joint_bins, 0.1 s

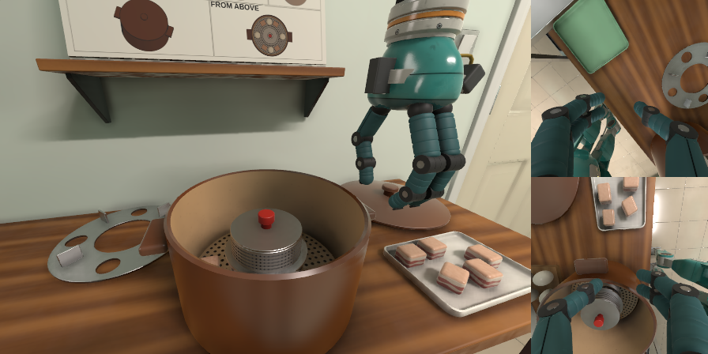R joints 89 74 -76 120 96 -83 -115, 391 -221 173, 0 0 -100, -100 0 0, 46, tips 0 -32 146, 12 31 147, -12 31 147. L joints 74 87 -57 117 -81 89 11, 391 322 206, 1 -1 -100, 80 -60 1, 39, tips 0 29 146, 12 -28 146, -12 -28 146. Torso joints 482. Base. Head -14 22. Camera 198 -23 275, 90 -23 -37, -24 -97 0

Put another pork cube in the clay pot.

118 143 127 131 125 135 114 95 128 128 128 128 128 128 128 128 128 128 128 128 128 128 128 128 80 128 128 128 128 128 128 128 128 128 128 128 128 128 128 128
